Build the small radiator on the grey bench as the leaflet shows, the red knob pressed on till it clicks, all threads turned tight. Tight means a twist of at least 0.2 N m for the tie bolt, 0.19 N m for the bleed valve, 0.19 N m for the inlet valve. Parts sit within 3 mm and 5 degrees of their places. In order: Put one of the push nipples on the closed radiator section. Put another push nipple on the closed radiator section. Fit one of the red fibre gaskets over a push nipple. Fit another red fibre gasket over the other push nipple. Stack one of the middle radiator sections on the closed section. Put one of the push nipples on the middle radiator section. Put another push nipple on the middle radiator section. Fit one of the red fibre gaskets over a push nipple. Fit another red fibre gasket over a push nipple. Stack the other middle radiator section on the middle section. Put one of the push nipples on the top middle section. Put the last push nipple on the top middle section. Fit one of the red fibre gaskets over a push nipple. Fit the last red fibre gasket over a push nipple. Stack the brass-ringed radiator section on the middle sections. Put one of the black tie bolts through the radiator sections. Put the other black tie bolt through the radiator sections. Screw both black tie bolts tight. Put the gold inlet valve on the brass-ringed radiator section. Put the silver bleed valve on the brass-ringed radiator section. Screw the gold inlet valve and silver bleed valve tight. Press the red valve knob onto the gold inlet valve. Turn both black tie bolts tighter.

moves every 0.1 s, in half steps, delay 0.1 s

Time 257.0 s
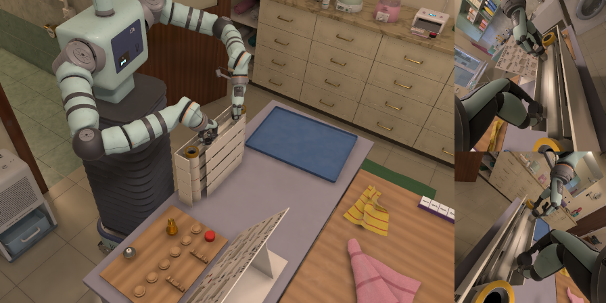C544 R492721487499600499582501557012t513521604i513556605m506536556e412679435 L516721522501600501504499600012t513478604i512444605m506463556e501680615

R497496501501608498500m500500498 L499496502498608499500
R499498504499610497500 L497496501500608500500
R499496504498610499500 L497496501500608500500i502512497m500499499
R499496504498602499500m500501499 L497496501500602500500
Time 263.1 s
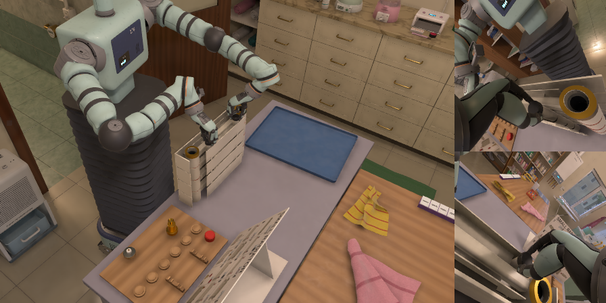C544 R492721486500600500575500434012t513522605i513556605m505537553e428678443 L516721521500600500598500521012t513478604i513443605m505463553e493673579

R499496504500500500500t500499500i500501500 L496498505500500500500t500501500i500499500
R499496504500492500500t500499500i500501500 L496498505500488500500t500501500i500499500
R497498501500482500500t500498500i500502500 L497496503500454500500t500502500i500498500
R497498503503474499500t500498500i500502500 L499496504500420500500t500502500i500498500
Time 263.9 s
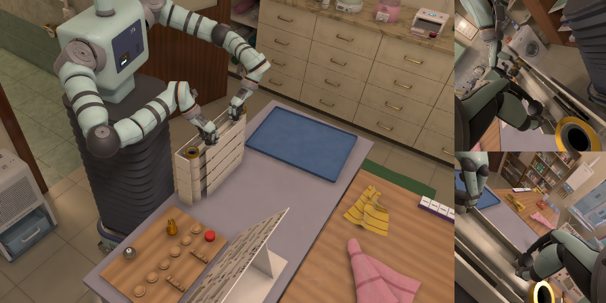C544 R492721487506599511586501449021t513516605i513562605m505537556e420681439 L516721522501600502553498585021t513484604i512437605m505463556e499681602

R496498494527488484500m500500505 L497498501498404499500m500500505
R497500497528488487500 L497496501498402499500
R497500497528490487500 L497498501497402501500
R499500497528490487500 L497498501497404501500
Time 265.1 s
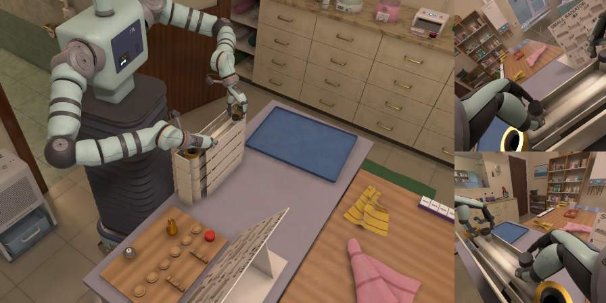C544 R491721486520568570596500473022t513515605i513563605m505536562e393686432 L516720522487597479415501553022t513485604i512436605m505464562e500682618

L500500506473490516500
L498500506474490514500
L500500506472488513500
L502500507472488513500
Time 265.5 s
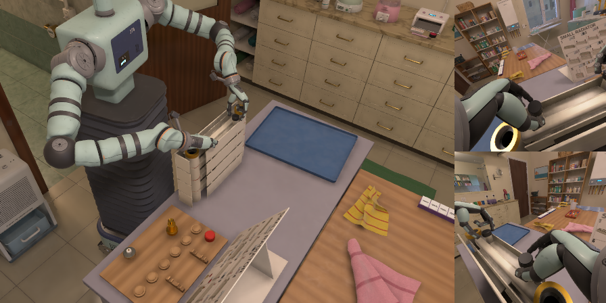C544 R492721486520567571596500473022t513515605i513563605m505536562e392686432 L516721522479588458411500545022t513485604i512436605m505464563e497688625

L500500506472488513500
L498500506471488511500
L498500506471488511500
L498502506473490509500
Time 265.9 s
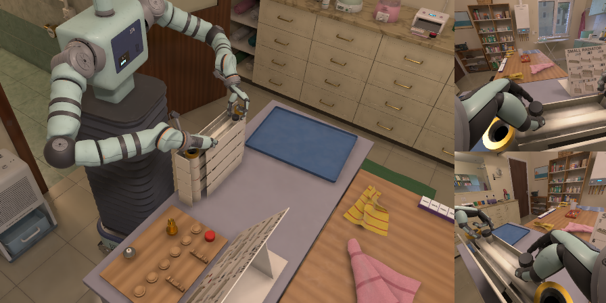C544 R492721486520567571596500473022t513515605i513563605m505536562e392686432 L516721523476575438407500537022t513485604i512436605m505464563e492696631

L499500504483494507500
hold
L497498501
hold
hold
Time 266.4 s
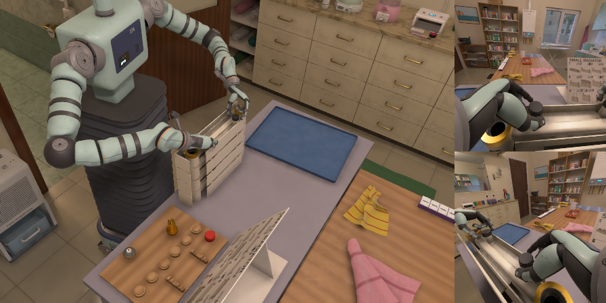C544 R492721486520567571596500473022t513515605i513563605m505536562e392686432 L516721523475567430406500533022t513485604i512436605m505464563e488702633

hold
Rt500504500i500498500 L500498500t500497500i500503500
R499496502t500511498i500491498m500500499 L501498498t500490498i501510498m500500498
Rt500505500i500496500m500500501 Lt500496500i500505500m500499500
Rt500505500i500496500 Lt500497500i500504500
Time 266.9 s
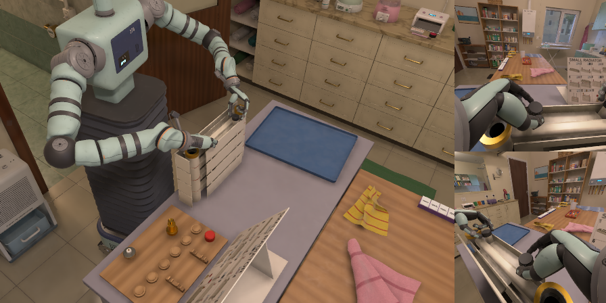C544 R492721486520567571596500473014t513521604i513558605m505536562e393686432 L516721522475567430406500533015t513480604i513442605m505464562e488702633

Rt500503499i500497500 Lt500499500i500502500m500500501
Rt501514496i502486496m500500498 Lt501487497i502513496m500500498
Rt502524491i503477491 Lt502477493i503522492
R497496501500502500500t503525490i504476490m500500497 L499498502500502500500t503475491i504523491m500500497
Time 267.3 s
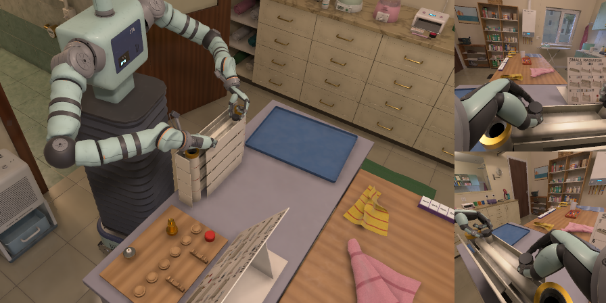C544 R492721486520567571596500473011t513523604i513557605m505536562e393686432 L516721522475567430406500533012t513478604i513444604m505463561e488702633

R495498502500516500500t503526490i504475490m500500497 L499498502500516500500t503474491i504524491m500500497
R494498504500530500500 L500496500500532500500
R495496507500536500500t502524491m500500497 L500496500500538500500i501525490m500500497
R496496505500538500500 L502498501500538500500i503526489e524456492
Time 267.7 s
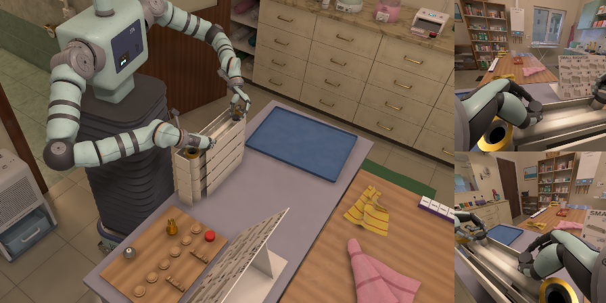C544 R491721486530567568591501459010t514524604i517557605m506536558e390690433 L516721522464567435412500548011t513476604i514443605m505463558e491696634

R495496502501540498500 L504498499500538500500
R495498502499540497500m500500497 L503498499500538500500i505525490m500500498
R496498505498538499500 L503498499500538500500
R497496508500536500500 L500496500500536500500
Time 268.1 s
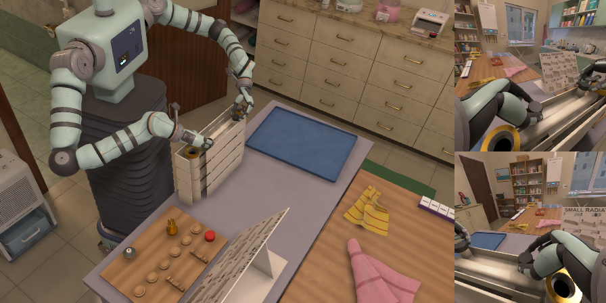C544 R491721486549567556575500434010t514524604i516557605m506537555e388703440 L517721522447567448430500571011t513477604i512444605m505463556e496689631

R498496506500522500500 L498496499498522499500t502475490m500500498
Rt504525490m500501499
hold
hold
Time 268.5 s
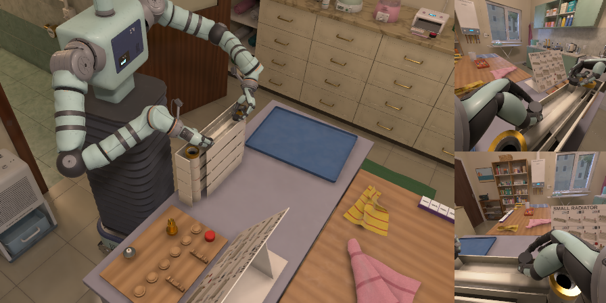C544 R491721486556567549565501424010t514524604i516557605m506537554e390710445 L517721522441567455440501580011t513477604i512444605m506463554e496691626

hold
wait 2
Rt502513496i500486496 Lt501487496i502513496
Rt499500500i500499500 Lt499500500i500501500
Rt500499500i500501500 Lt500501500i500499500
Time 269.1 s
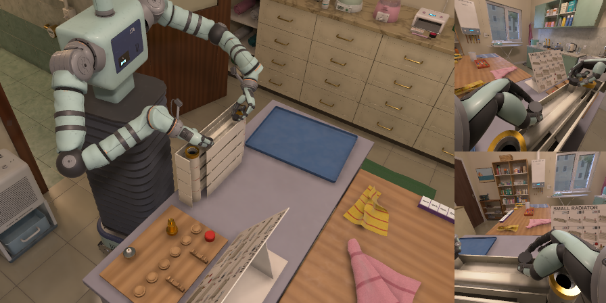C544 R491721486556567549566501424011t514524604i516557605m506538553e390710445 L517721522441567455440500580011t513477604i512444605m506463553e496691626

Rt500498500i500501500 Lt500501500i500498500
Rt500499500i500502500 L497496501t500501500i500498500
Rt500499500 Lt500502500i500498500
Lt500503500i500497500
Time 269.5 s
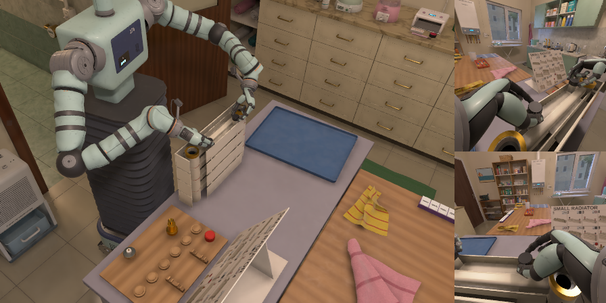C544 R491721486556567549566500424014t514521604i516559605m506538553e390710445 L517721522441567455440500580015t513479604i512441605m506463553e496691626

Rt500499500 Li500498500
Rt499496500i498501500m500499504 Lt500503500i500499500m500500504
Rm500500505 Lm500501506
Ri497501500m500500505 Lm500501506
Rm500500505 Lm500500505
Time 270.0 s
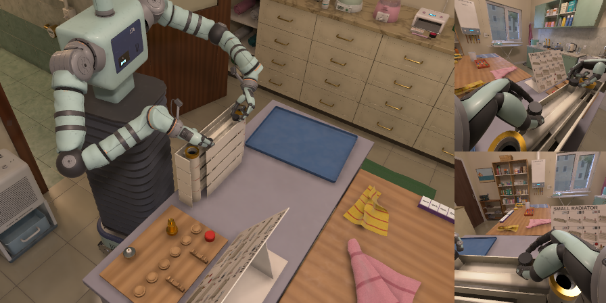C544 R491721486556567549566500424017t513519604i515561605m506537556e390710445 L517721522441567455440500580019t513483604i512439605m506464556e496691626

Rm500499504 Lm500499504
hold
Rm500500502
hold
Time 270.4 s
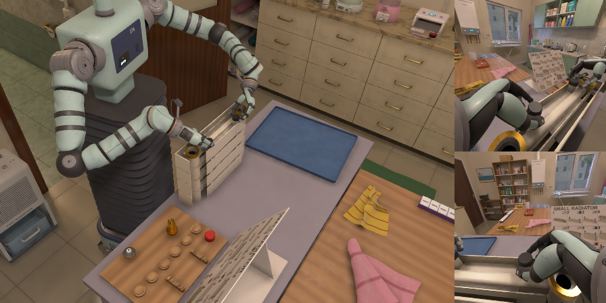C544 R491721486556567549566500424019t513517604i513561605m506536562e390710445 L517721522441567455440500580020t512483604i512439605m506463562e496691626

hold
R500498500500484500500 L499498502502484501500
R503498499500468500500 L499500504502468501500
R503498497500462500500 L495498502500462500500
R501498498500462500500 L492496504498462499500
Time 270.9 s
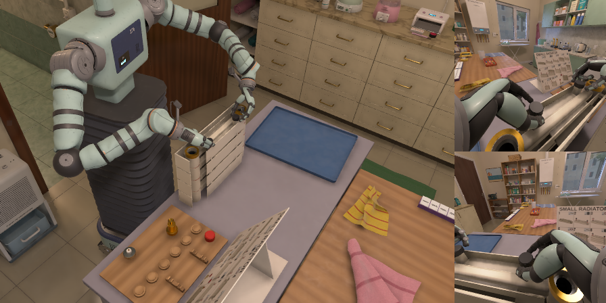C544 R492721486549567555574500433019t513517604i513561605m506537562e389706442 L517721522446567449430499572020t512483604i512439605m506463562e496689629

R501496498500462500500 L492496504498464499500e491508518
R501496498500460500500 L492498504500462500500
R503496499500462500500 L495498502500462500500
R503496499500466500500 L497496503500464500500
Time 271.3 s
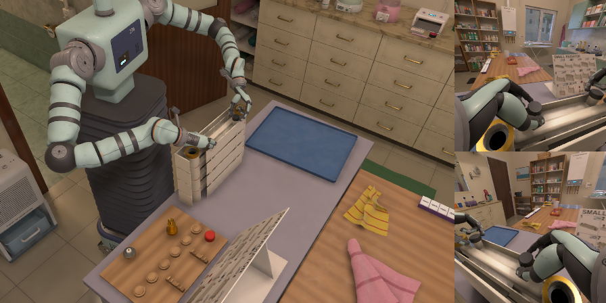C544 R492721486531567567591500458019t513517604i513561605m506537562e390692434 L516721522463567435413500549020t513483604i512439605m506463562e494690634

R501496498500478500500 L499496504498476499500
hold
hold
Rt500502500i500498500 L497498501t500497500i500502500
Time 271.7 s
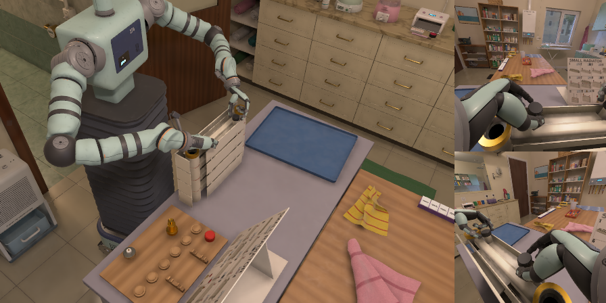C544 R492721486519567571596500473019t513517604i513561605m506537562e393684431 L517721522476567430406500533020t513483604i512439605m506463562e490698633

Rt500504500i500495500 Lt500495500i500504500
hold
Rt500503500i500495500 Lt500496500i500504500
Rt499500501i499500500 Lt500499500i500502500
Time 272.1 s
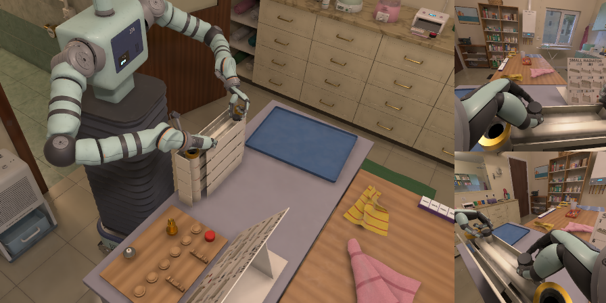C544 R492721486519567571596500473014t513520604i513558605m506537562e393684432 L516721522476567430406500533015t513479604i512441605m506463562e490698633

Rt500509498i501490497m500500499 Lt501491498i502509498m500500499
Rt502519494i503481493m500500497 Lt502481494i503519494m500500497
Rt503527490i505474489 Lt503473490i505526490
R499496504500502500500i504475489m500500497 L499496502500502500500m500500497
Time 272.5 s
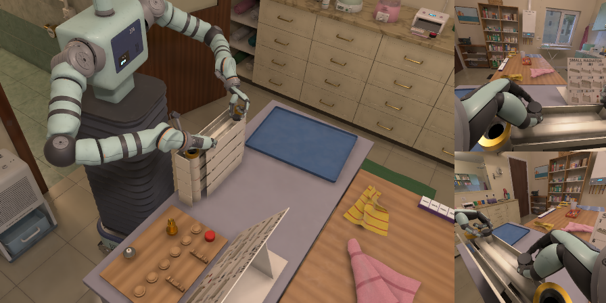C544 R492721486519567571596500474012t513522604i513556605m506537561e393684432 L516721522476567430406500533012t513477604i513444605m506463561e490698633

R496496505500516500500t503526490i505474489m500500497 L499498502502516501500t503473490i505526490m500500497
R494498504500530500500 L500498500502532501500i505525490
R494498504501538498500m500500497 L500498500500538500500m500500497
R494498504500540500500 L502498501500538500500
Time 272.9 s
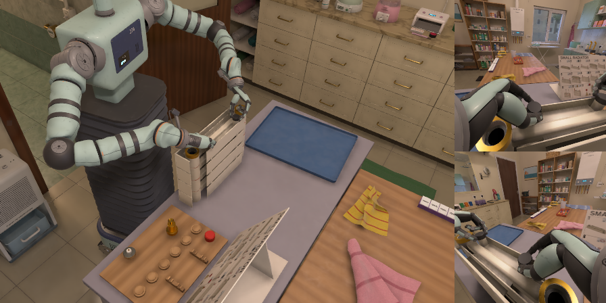C544 R492721486530567568591500459011t513522604i513555605m506537558e391688433 L516721522464567435412500548011t513477604i512444605m506463557e493692634

R496496505500538500500 L506498502500538500500
R496498505500538500500m500500498 L506498500500538500500m500500498
R496498505500540500500 L503496499500538500500
R496498505498536499500 L499496497500536500500
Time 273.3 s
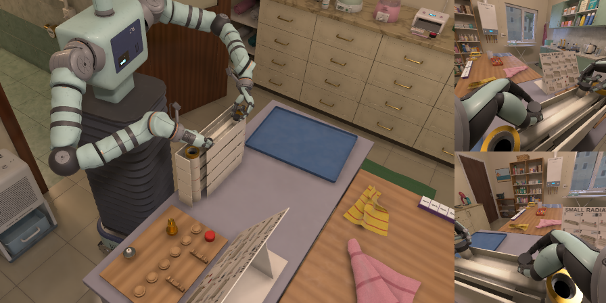C544 R492721486549567556575501434011t513523604i513555605m506537555e389702439 L517721522447567448430500571011t513477604i512444605m506463555e498683630

R496496505500522500500m500501498 L498496499500522500500m500499498
L497496501500508500500
hold
R497498501
